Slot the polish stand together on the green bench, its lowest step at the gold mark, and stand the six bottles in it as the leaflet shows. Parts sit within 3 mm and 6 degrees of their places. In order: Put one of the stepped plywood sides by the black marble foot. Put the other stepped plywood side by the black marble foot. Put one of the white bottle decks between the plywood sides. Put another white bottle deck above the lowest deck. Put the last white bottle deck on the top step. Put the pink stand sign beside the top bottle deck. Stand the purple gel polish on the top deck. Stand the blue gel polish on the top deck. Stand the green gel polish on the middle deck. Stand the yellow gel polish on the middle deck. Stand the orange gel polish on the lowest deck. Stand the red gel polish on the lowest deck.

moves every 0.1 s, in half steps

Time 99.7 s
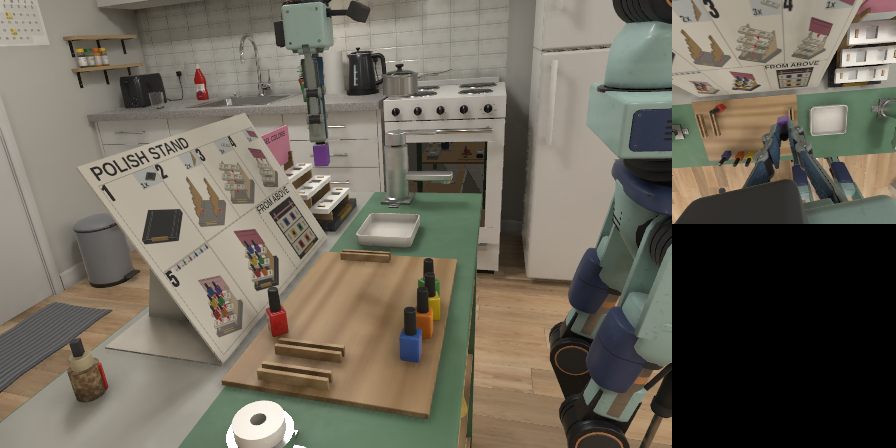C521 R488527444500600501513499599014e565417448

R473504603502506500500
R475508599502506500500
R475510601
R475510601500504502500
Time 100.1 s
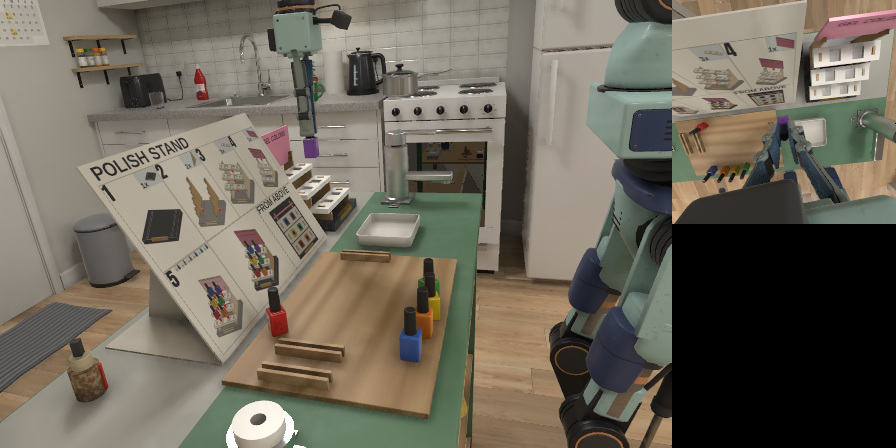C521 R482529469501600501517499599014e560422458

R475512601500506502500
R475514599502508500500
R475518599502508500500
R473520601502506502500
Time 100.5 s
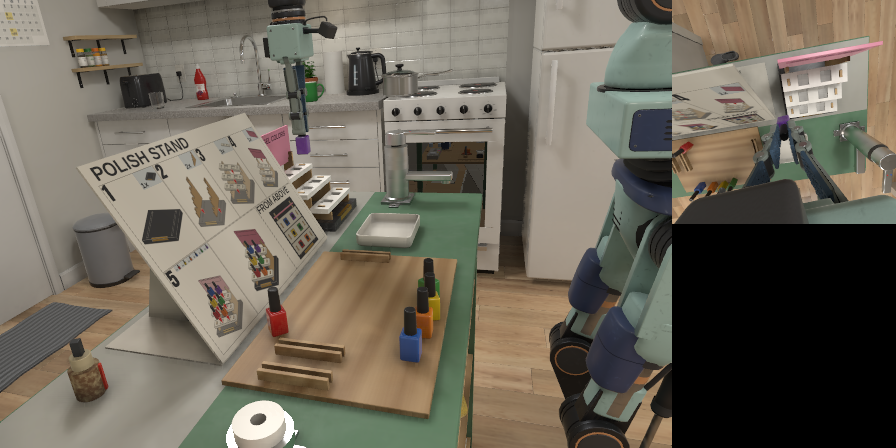C521 R477532491501600501522499597014e555430468

R475524599500506502500
R478526594500508500500
R480528584502508500500
R482528570502508502500
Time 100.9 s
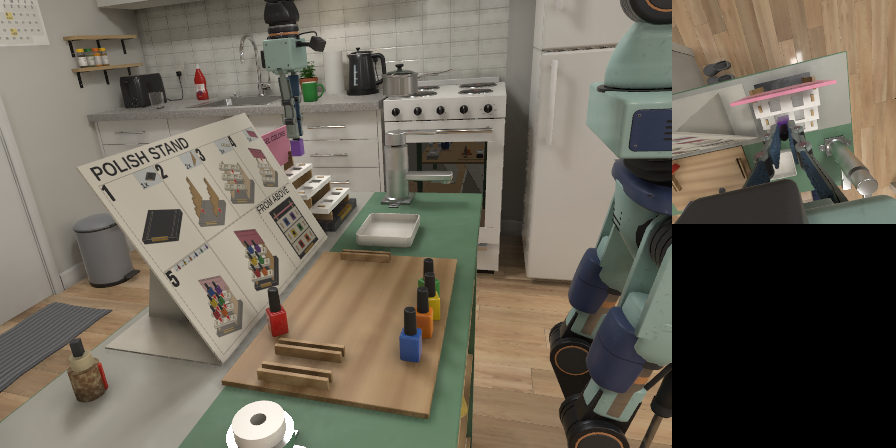C521 R472538512501600500528500596014e549445479

R486528553502506502500
R490528539502504502500
R493524521
R497518508500502500500
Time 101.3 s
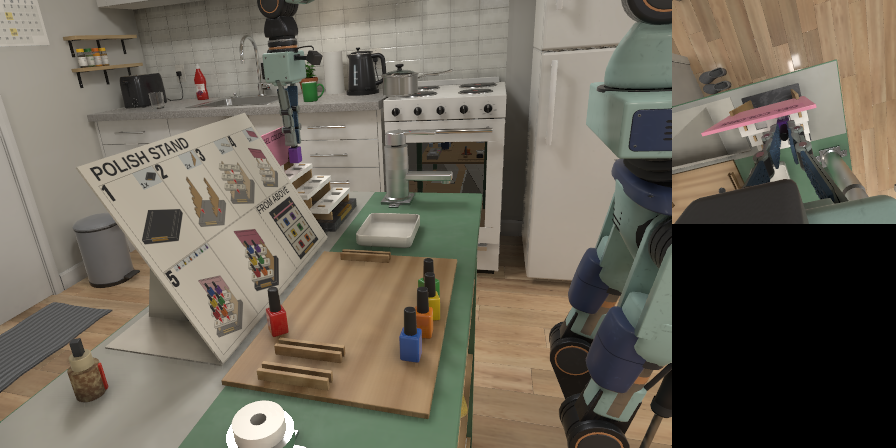C521 R469544521500600501531499595014e546454483

hold
R500504500
hold
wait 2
R498504498
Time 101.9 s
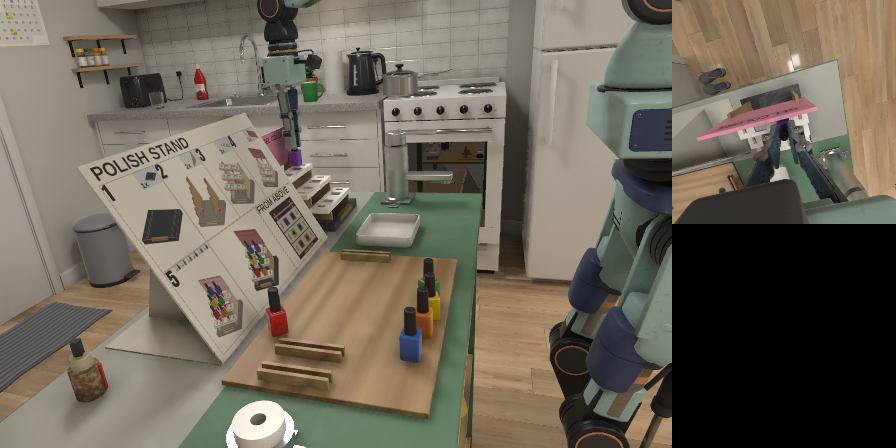C521 R469545521501600500531499595014e546455484

R498508498
R498510500
R500510500
R500510500
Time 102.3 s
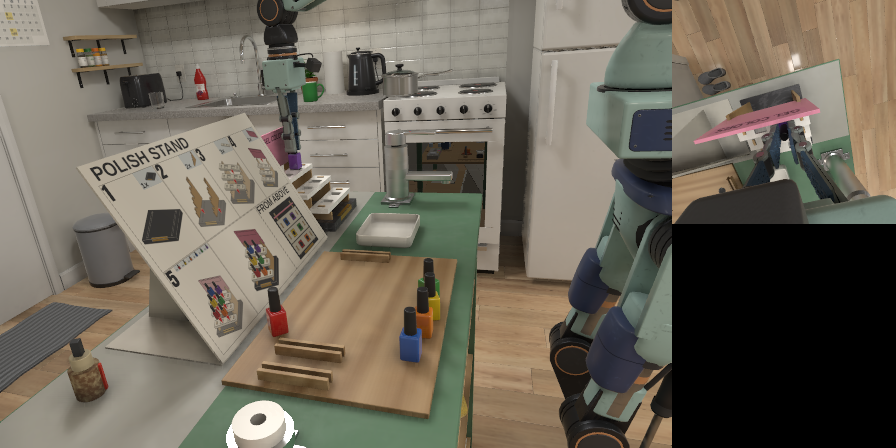C521 R469547521501600500531499595014e546456484

R500510500
R500510500
R500508500
hold
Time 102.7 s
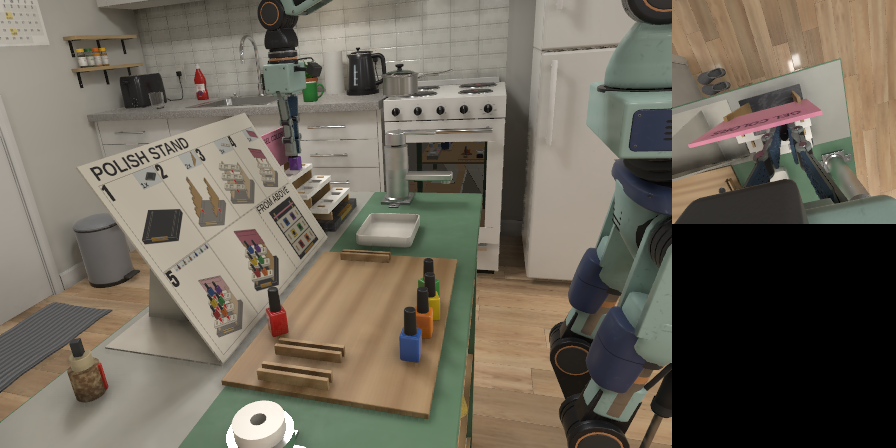C521 R469549521501600500531499595014e545457484

R500504500
hold
hold
R500504500500500500515
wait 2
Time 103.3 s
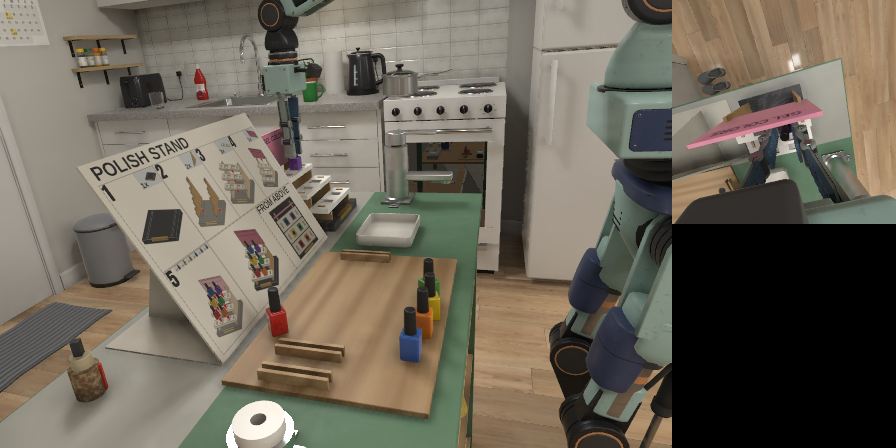C521 R469549521501600500531500595029e545457484

hold
hold
hold
R502482498
R509462495
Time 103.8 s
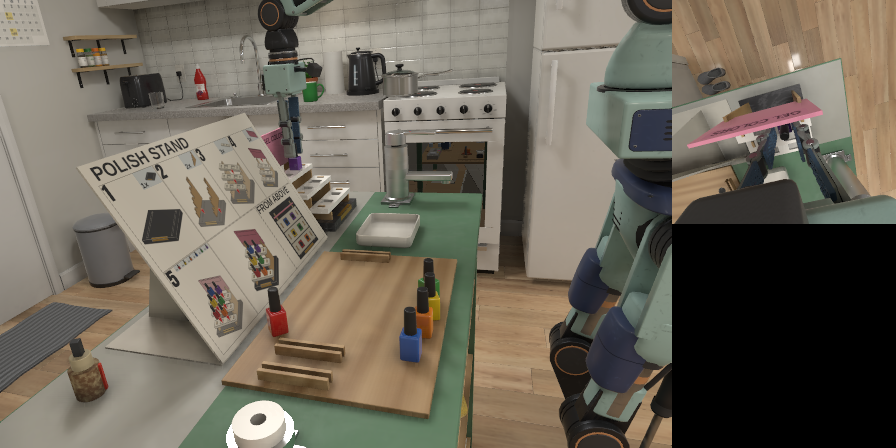C521 R469548521501600500531499595029e546456484

R525446483
R541442468
R553454443
R556474423500502498500
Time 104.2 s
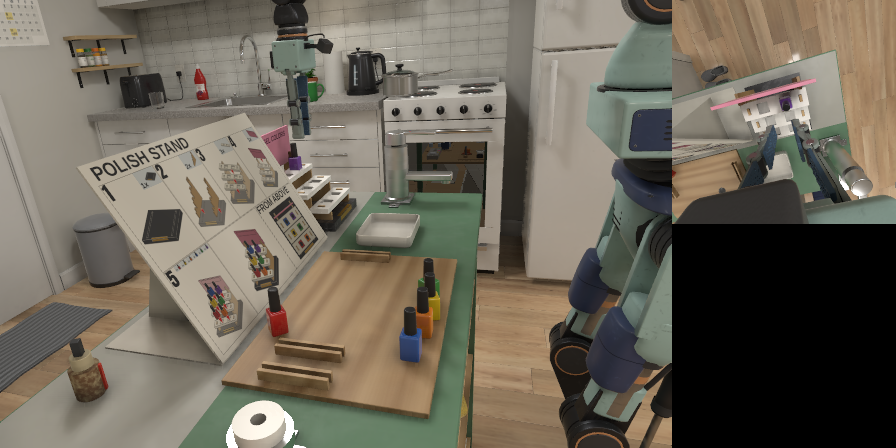C521 R476538516500600501531499595029e553438478

R550488410
R543498403
R535504400
R531506397
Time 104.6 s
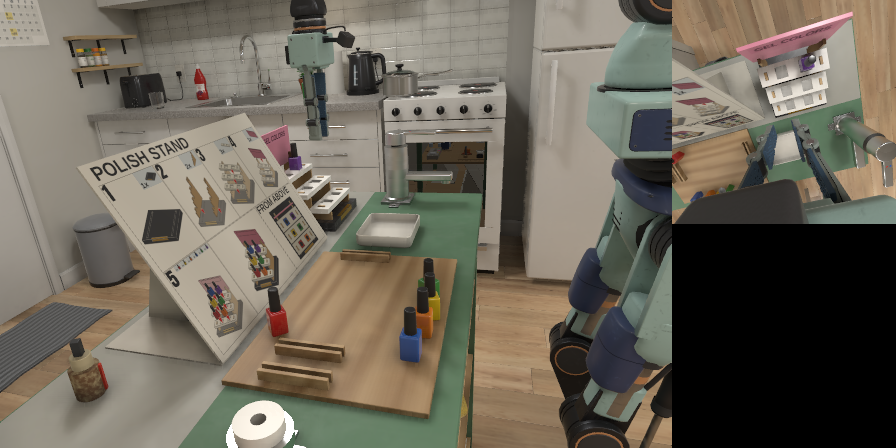C521 R487536493500600501532499595029e560424467

R529508397
R527508399
R525510397
R523512396
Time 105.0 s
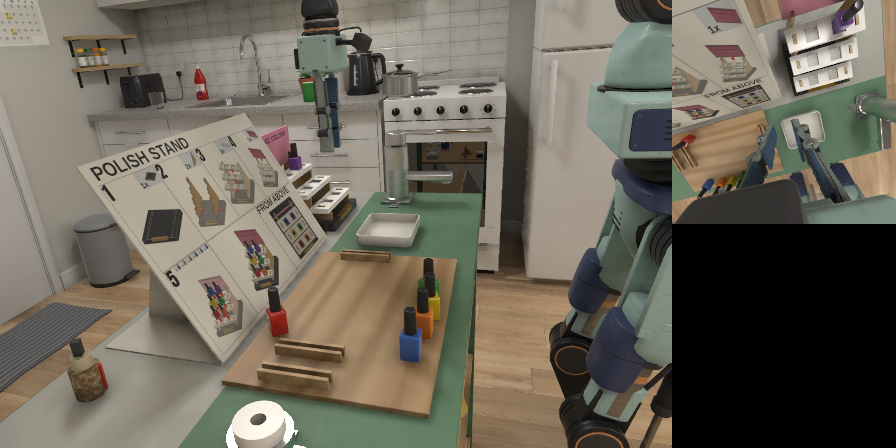C521 R492537473500600501532499595029e564418457

R521512398
R521514396
R521514396
R519514398
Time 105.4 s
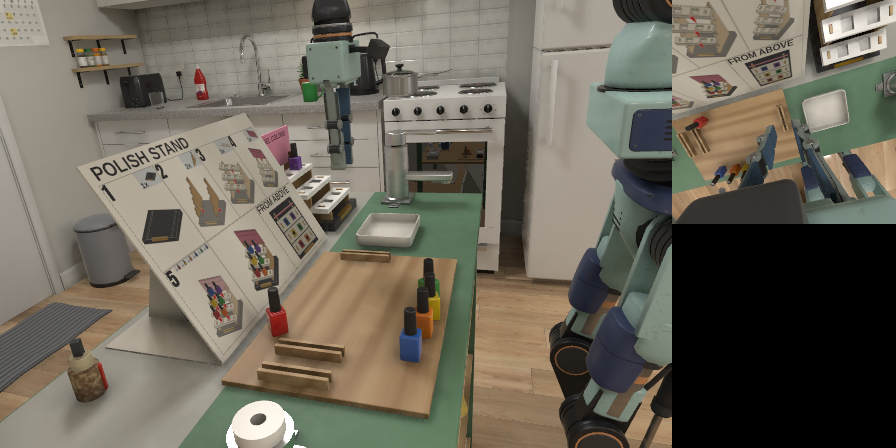C521 R498541447501600501532499595029e566416447

R519516396498502500500
R521518398
R519518398
R519518398
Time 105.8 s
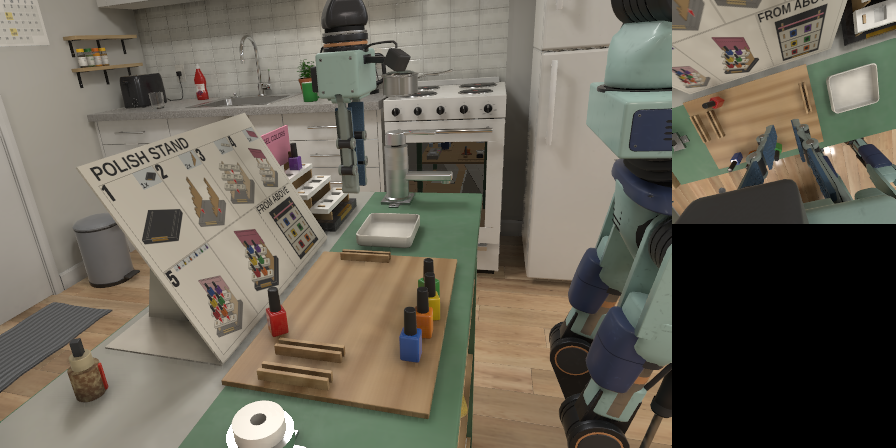C521 R502545425500600501533499594029e566417437

R519520398
R519520398
R521524398
R521526400
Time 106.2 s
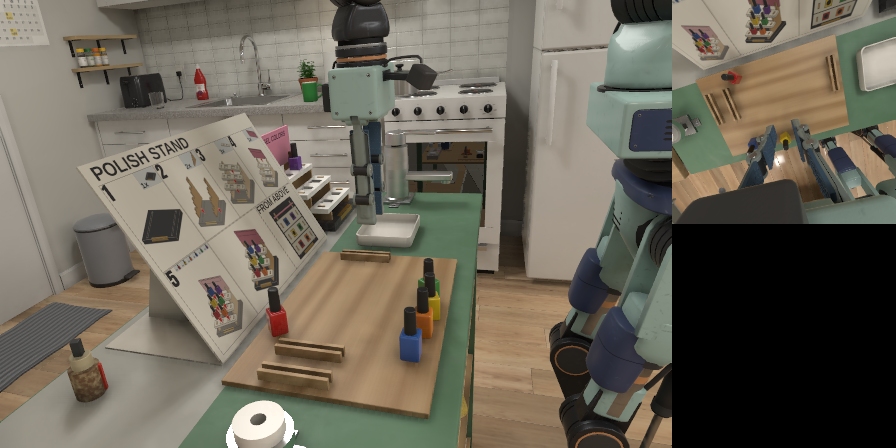C521 R506549402500600501533499594029e566420425

R523528402
R522528404
R520530416
R518532430
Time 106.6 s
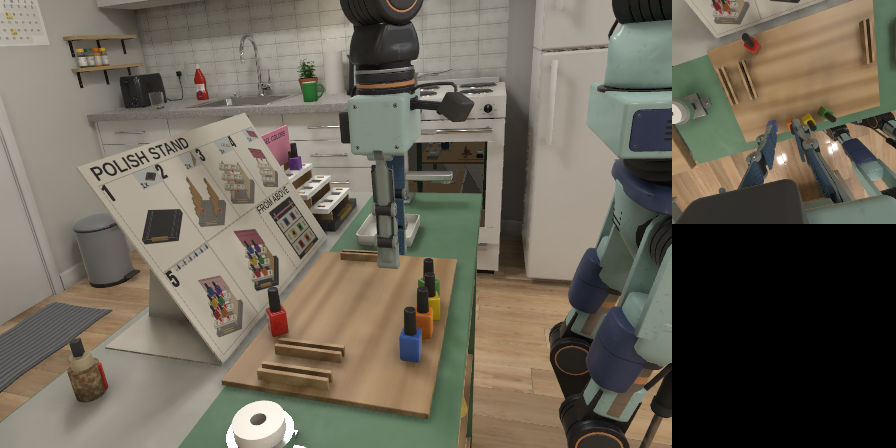C521 R511556382500600501533499594029e565425414

R514532445
R510530463
R505526481
R503520492
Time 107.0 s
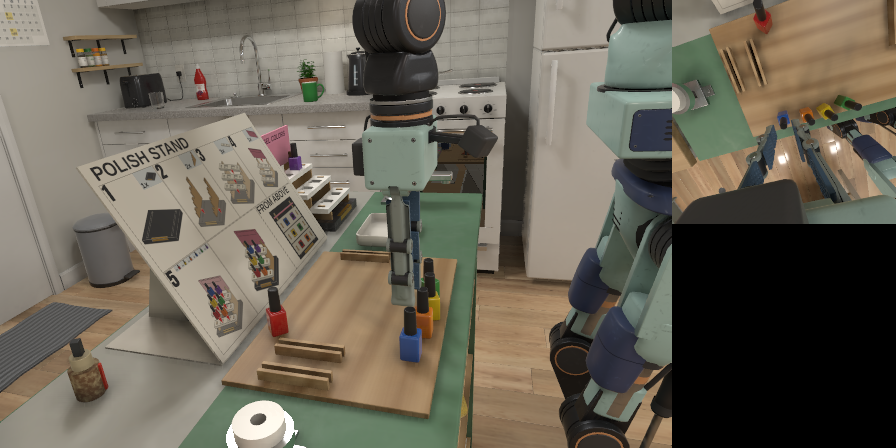C521 R513562373500600501533499594029e564431408

hold
hold
R500500500500502500500
hold
